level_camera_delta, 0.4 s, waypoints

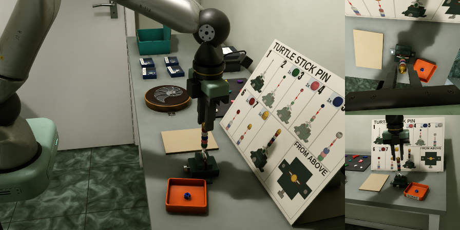R 77 411 672, 0 100 0, 38 0 -93, 24. Camera 1436, 0 50 86, 100 0 0

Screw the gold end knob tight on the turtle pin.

R500500500500404500499
